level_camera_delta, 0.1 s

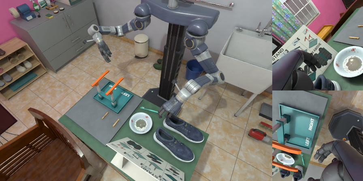R -254 754 884, 54 14 -83, 1 99 16, 44, tips 15 17 124, 24 76 125, 7 76 126, -10 40 66, -21 40 60. L 135 838 442, -22 97 -13, 83 25 50, 48, tips 15 -15 124, 24 -78 125, 6 -78 125, -10 -40 66, -21 -39 60. Base. Camera 1039, -4 80 60, 100 5 0

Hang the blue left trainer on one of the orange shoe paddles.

R500499502500500500499t500500500i500500501m500500500r500500500l500500500 L500499502500500500499t500499500i500500499r500500500l500500499 B501500500
